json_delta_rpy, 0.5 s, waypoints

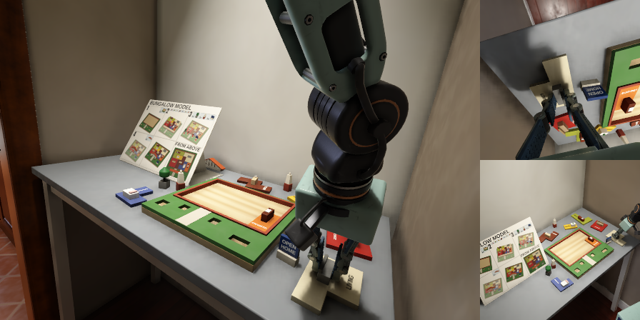R 598 -238 36, 42 11 -90, -26 96 0, 20. Base. Camera 255 -361 283, 66 71 -24, 74 -66 10

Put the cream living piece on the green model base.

{"arm": {"position": {"x": 0.2, "y": 0.5, "z": 16.9}, "rotation": {"roll": -0.4, "pitch": 0.9, "yaw": -0.1}, "grip": 0.00}}
